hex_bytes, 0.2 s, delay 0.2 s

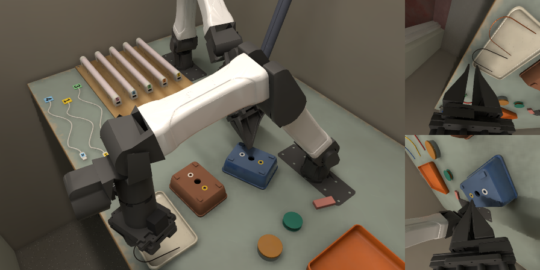R 105 583 559, 44 71 -55, -36 70 62, 0. L -138 579 312, 4 98 -18, 60 12 79, 13. Camera 647, -1 70 71, 100 1 0

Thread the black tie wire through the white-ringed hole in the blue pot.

800800800800800800FFF8167F28937C77CE826D2A
